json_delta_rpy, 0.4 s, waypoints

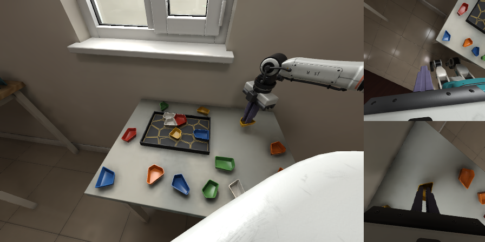R 396 -511 61, 0 0 -100, -98 18 0, 10. L 325 297 321, 0 0 -100, 0 -100 0, 0. Base. Head -28 46. Camera 141 -38 516, 62 -33 -72, -47 -88 0

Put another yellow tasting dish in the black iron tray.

{"right": {"position": {"x": 14.6, "y": 79.9, "z": 5.0}, "rotation": {"roll": 0.2, "pitch": 0.3, "yaw": 43.4}, "grip": 0.09}, "left": {"position": {"x": 0.2, "y": 0.1, "z": -0.2}}, "base": {"forward": -0.2, "left": 0.1, "turn_left": 0.0}}
